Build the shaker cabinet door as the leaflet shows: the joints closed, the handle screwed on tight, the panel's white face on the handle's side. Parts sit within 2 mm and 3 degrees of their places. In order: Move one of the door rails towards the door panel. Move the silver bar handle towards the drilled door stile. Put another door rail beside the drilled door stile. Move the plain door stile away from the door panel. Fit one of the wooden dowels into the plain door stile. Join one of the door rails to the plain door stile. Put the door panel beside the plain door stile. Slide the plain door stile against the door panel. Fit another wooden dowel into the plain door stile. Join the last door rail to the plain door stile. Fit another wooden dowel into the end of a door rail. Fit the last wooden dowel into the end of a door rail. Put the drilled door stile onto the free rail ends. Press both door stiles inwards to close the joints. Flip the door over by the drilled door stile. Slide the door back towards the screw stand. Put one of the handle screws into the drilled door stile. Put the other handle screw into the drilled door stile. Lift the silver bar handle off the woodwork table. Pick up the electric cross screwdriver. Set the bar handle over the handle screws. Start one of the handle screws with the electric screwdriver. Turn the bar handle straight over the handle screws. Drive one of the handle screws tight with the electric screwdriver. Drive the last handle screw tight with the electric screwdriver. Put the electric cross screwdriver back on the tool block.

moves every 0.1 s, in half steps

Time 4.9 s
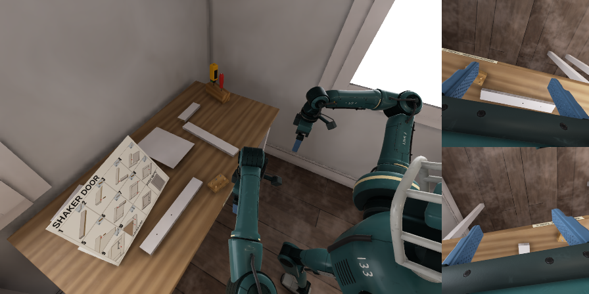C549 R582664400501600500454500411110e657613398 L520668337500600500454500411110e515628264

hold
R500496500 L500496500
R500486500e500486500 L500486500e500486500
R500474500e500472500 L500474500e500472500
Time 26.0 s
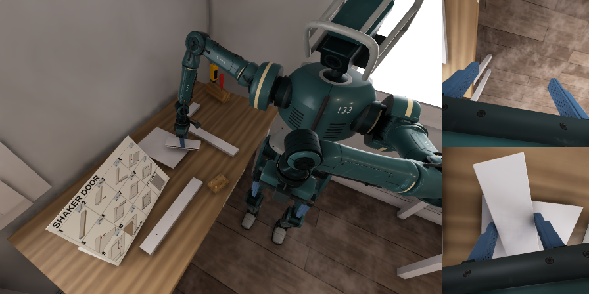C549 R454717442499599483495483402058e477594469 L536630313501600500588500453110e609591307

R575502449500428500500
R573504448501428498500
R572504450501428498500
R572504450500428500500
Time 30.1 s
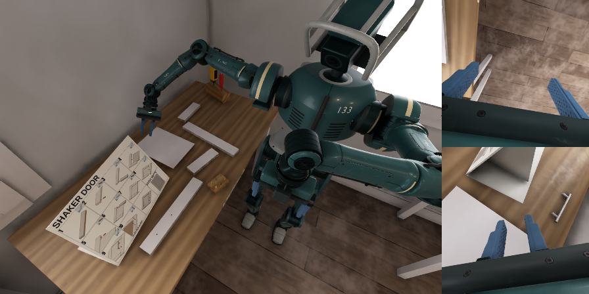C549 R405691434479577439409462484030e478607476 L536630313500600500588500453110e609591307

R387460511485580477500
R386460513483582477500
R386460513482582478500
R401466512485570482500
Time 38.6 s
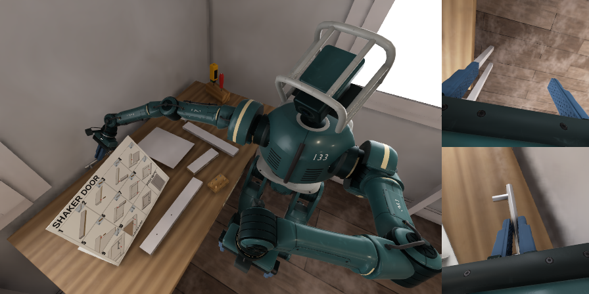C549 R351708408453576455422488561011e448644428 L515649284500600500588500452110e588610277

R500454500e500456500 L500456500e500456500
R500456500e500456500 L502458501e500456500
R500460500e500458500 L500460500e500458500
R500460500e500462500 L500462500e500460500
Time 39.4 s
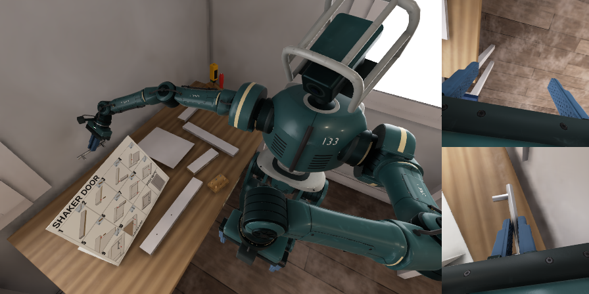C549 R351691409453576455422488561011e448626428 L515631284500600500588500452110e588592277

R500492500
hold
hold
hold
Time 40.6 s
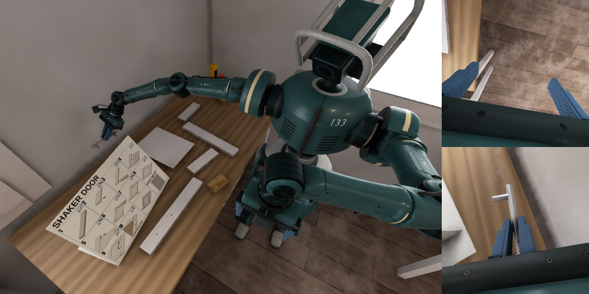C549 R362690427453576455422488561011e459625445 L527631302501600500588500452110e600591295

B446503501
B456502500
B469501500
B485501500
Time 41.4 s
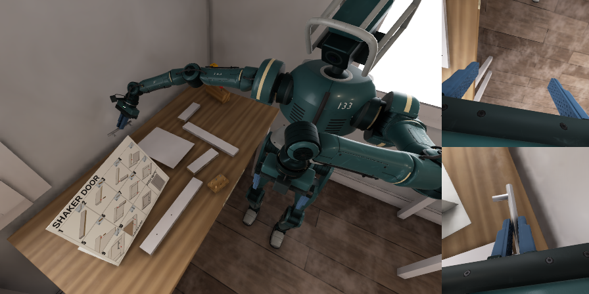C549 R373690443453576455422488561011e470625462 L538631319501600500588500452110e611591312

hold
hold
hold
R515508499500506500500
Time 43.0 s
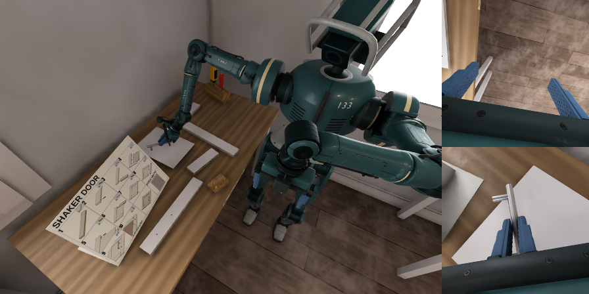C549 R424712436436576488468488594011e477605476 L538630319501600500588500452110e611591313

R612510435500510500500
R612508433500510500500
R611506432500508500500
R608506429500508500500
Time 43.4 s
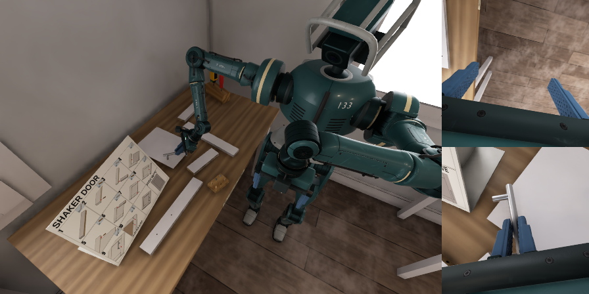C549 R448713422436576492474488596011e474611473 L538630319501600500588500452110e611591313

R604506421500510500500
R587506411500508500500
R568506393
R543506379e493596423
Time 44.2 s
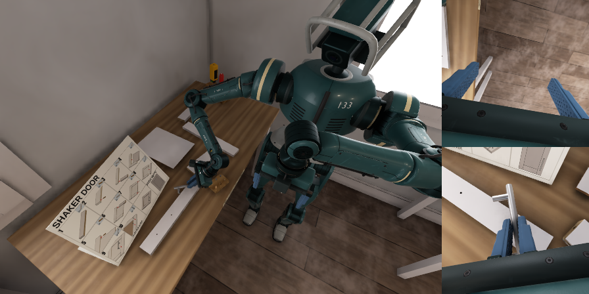C549 R464716374436576492474488596011e472646445 L538630319501600500588500452110e611591313

R488504367498492499500
R487504369500492500500
R487506369500492500500
R488506367498492499500
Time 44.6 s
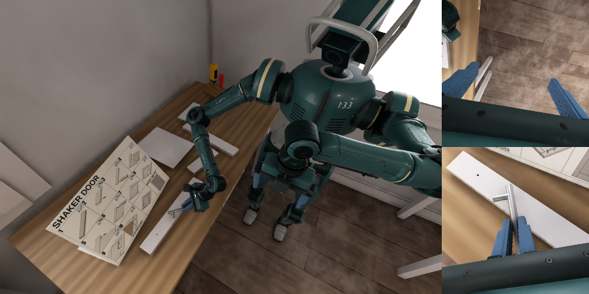C549 R462717346437577489469487594011e476654424 L538630319501600500588500452110e611591313

R488506367497492501500
R488508372499492502500
R487512374499492502500
R491524405
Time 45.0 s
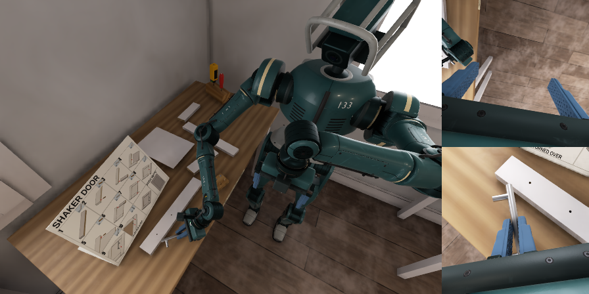C549 R459720319437576486464487592011e486656401 L538630319501600500588500452110e611591313

R495542451
R496546488
R497540501498498499500
R497526503
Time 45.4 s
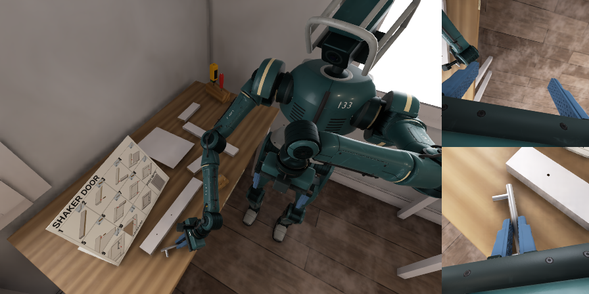C549 R459728315437576485463488592011e493658393 L538630320501600500588500452110e611591313

R497516501
R500508500
hold
hold
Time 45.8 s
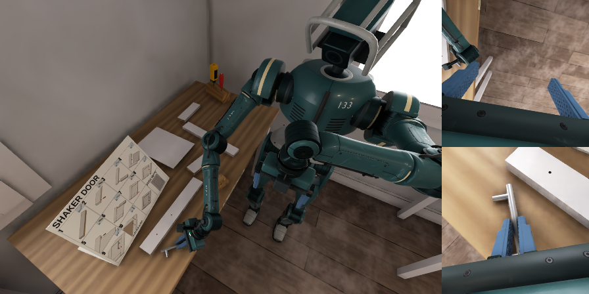C549 R459730315437576485463488592011e494659393 L538630320500600500588500452110e611591313

R499502502500500500515
hold
hold
R501504496500500500500
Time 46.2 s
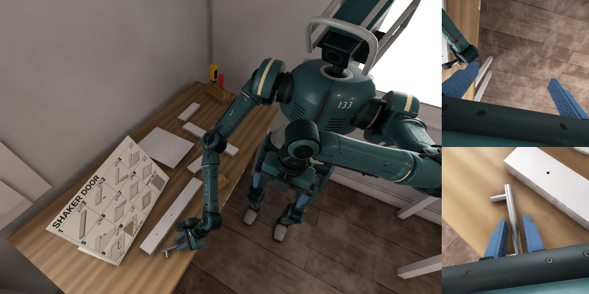C549 R458729316437576485463488592025e494659393 L538630320500600500588500452110e611591313

hold
hold
R502468505500500500540
R504438518501502498540e454476532
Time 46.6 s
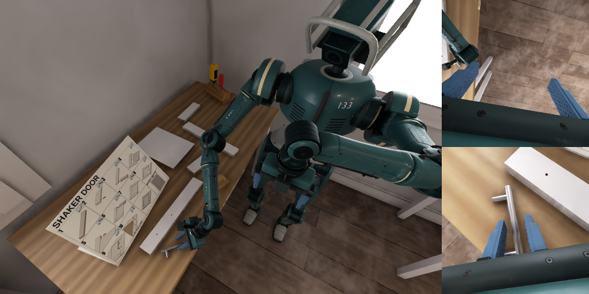C549 R459725316437576485464488592034e492658394 L538631319501600500588500452110e611591313

R500444564498510493540
R503472608497516486540
R504492632498520482538
R505496636498520482500
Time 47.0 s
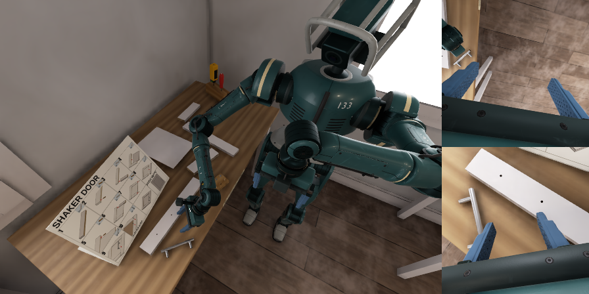C549 R460720339444582490473493596070e480656412 L538630320500600500588500452110e611591313

R505498634497520484500
R505498634499520485500
R507500635500520483500
R507500635498520482500
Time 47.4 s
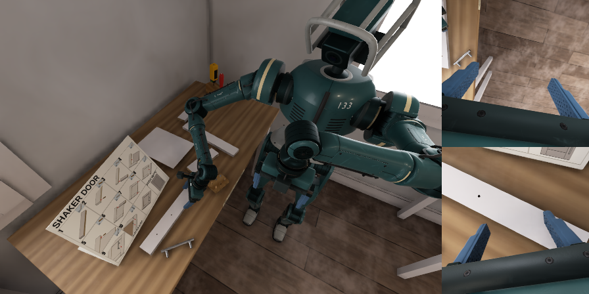C549 R462719367453588496486497599085e473650436 L538630319500600500588500452110e611591313

R507498635497520484500
R507498635497520484500
R505498634498520482500
R504498632500518483500
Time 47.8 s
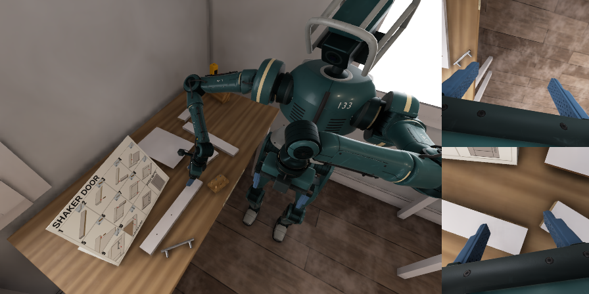C549 R463719395463593500500500600085e471636458 L538630319500600500588500452110e611591313

R496498635500518487500
R490498635498516493500
R480498633499514502500
R473498631502510507500
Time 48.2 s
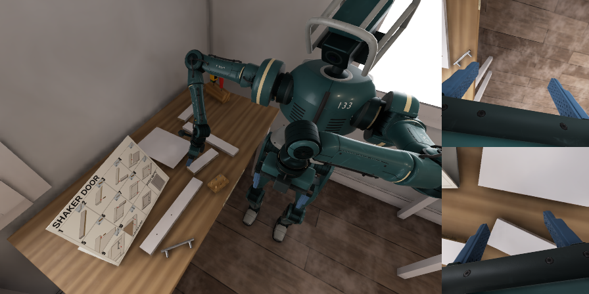C549 R461719423466594503511500599085e473614471 L538630320500600500588500452110e611591313

R467498629503510510500
R464498630502512511500e520438520
R468498625499518508500
R474496622494528504500
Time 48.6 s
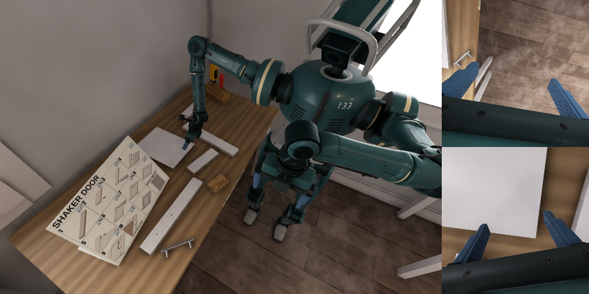C549 R454718449461592507522501598085e477600475 L538630319500600500588500452110e611591313

R482498617488548498500
R489498609483564494500
R493498604480572490500
R495498605479574488500
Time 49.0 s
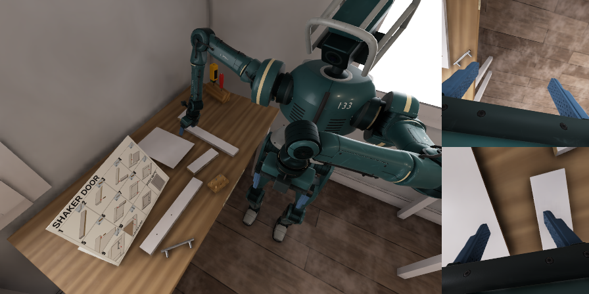C549 R452718473470595512563510577085e481593477 L538630319500600500588500452110e611591313

R496498603479574488500
R496498603478576490500
R495498600478574490500
R495498594478570490500
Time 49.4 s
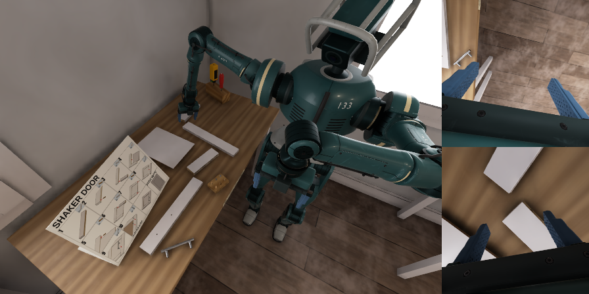C549 R451717494484598509595513530085e479592473 L538630320500600500588500452110e611591313

R495498594478570490500
R494498596478572490500
R495496600478574490500
R496496597478572490500
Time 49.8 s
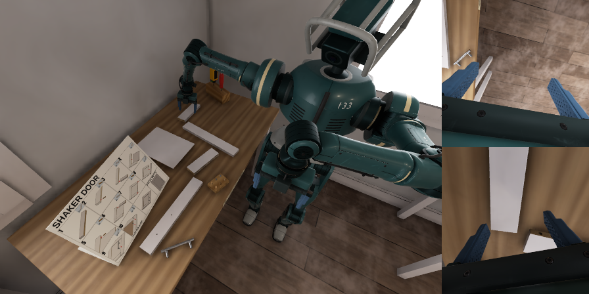C549 R449716515493600499597506476085e474603469 L538630319500600500588500452110e611591313

R495498575484558492500
R496498550489540494500
R497498525494520498500
hold
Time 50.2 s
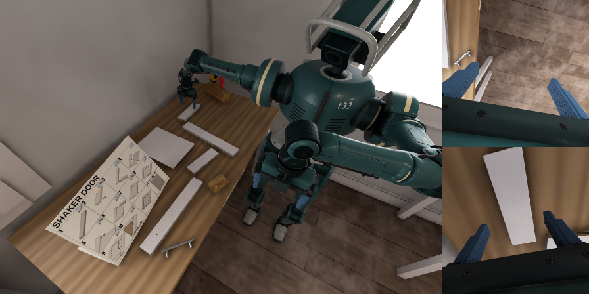C549 R449716524496600493588500452085e475615474 L538630319500600500588500452110e611591313

hold
R498500499500500500500
hold
hold
R506532502500500500486
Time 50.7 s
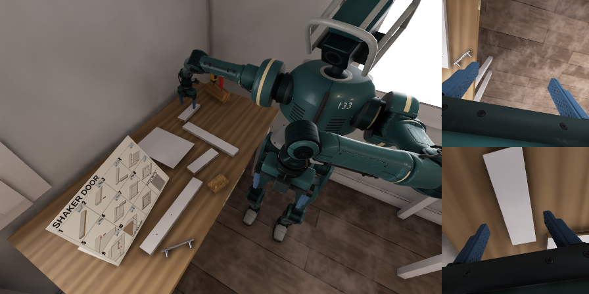C549 R449716524496600493588500452085e475615474 L538630319500600500588500452110e611591313

R507562505502502501500
R507564503
R502544501
R500528500
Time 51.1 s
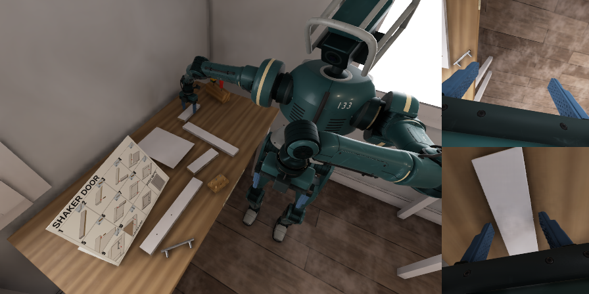C549 R450727525496600494587500451071e477624476 L538630320501600500588500452110e611591313

R500518500
R500508500
hold
hold
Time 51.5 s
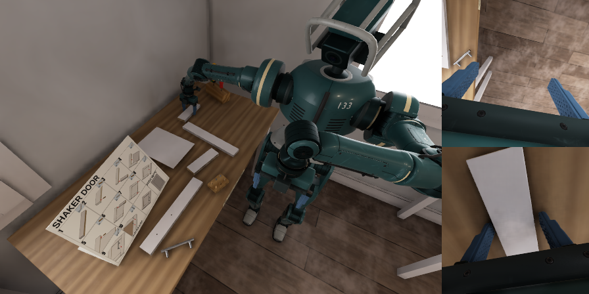C549 R450730525496600494587500451071e478627477 L538630319500600500588500452110e611591313

hold
R500500500500500500460
R500500500500500500460
R500500500500500500460
R500500500500500500460
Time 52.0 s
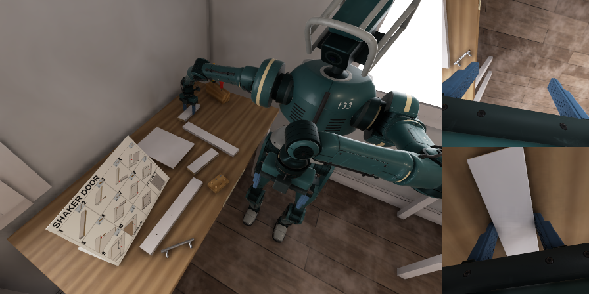C549 R450730525496600494587500451057e478627477 L538630319500600500588500452110e611591313

R500500500500500500490
R500500500500500500490
R500500500500500500490
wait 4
R500464494
R503432480
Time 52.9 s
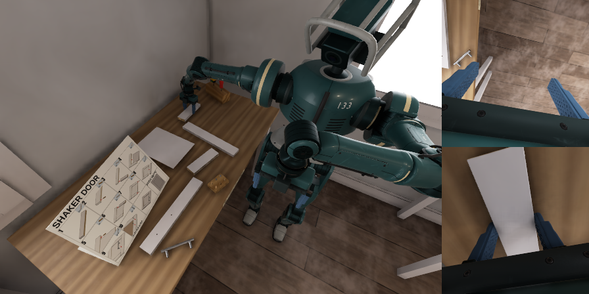C549 R450725524496600494587501451057e477624476 L538630320501600500588500452110e611591313

R512436440500506500500
R528470395498510499500
R533490371498510499500
R533496365498510499500
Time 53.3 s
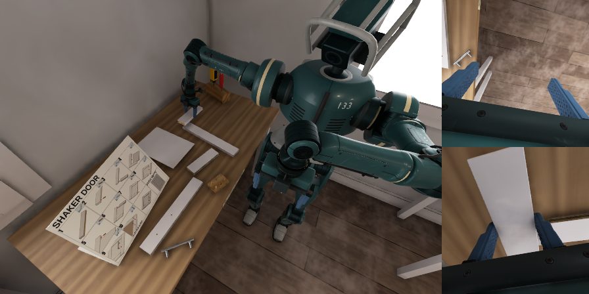C549 R455719502495600494584501446057e474603469 L538631319501600500588500452110e611591313

R533498367498510499500
R533498367498512499500
R533500367498512499500
R534500368498512499500
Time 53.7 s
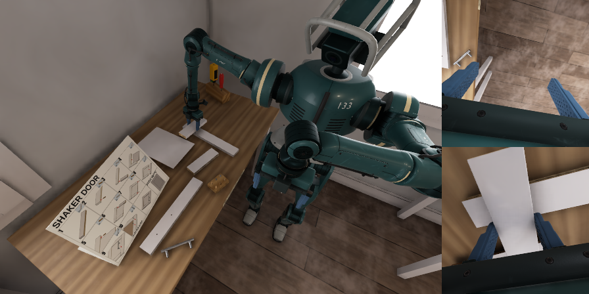C549 R462719474495600494579501439057e475591466 L538630319501600500588500452110e611591313

R534498370498510499500
R534498370498510499500
R534500370500510500500
R532500369498510499500
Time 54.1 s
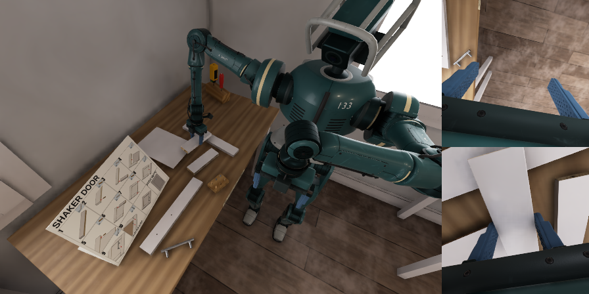C549 R469719446495600494574500433057e478592472 L538630320501600500588500452110e611591313

R529498366498508499500
R524498366498506499500
R519500364500498500500
R514500364500490500500
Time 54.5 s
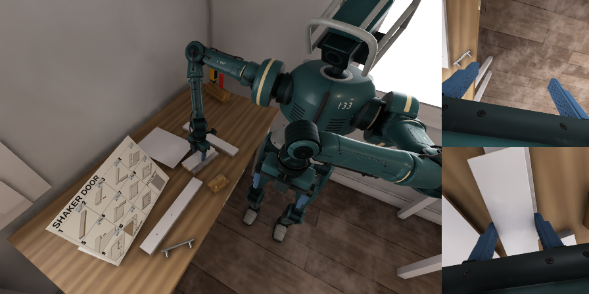C549 R474719418495600494574500432057e475606472 L538630319500600500588500452110e611591313

R512498366500486500500
R510498365499486502500
R509500362499486502500
R508500364500486500500
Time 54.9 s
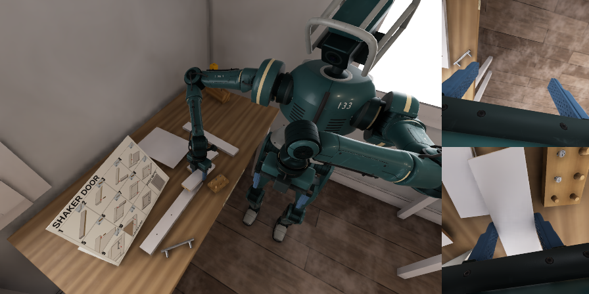C549 R476719389495600493580500441057e472631463 L538630320500600500588500452110e611591313

R510498365500486500500
R510498365500486500500e509586390
R509500367500486500500e512566381
R508504371499486502500
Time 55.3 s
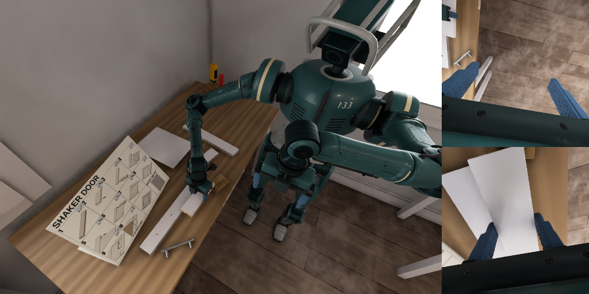C549 R478719361497600494586500449057e473650441 L538630319500600500588500452110e611591313

R506524410499490502500
R503544456
R500550487
R501540498
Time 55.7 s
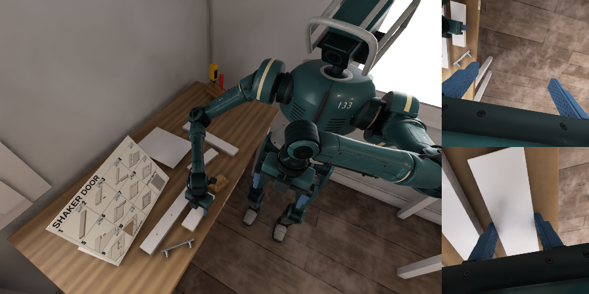C549 R478727351496600493588500452057e477657429 L538630320501600500588500452110e611591313

R499524502
R501512503
R499504502
hold
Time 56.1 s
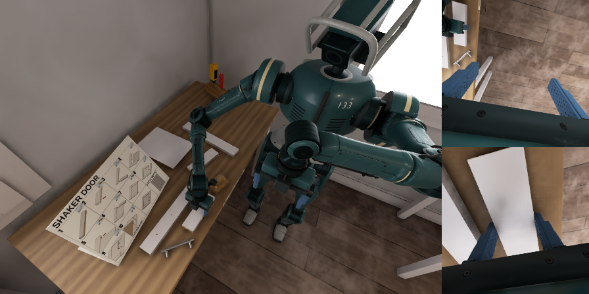C549 R478730352496600493588500452057e478658429 L538630319500600500588500452110e611591313

R500500500
hold
R500500500500500500516
R500498500
R500494500
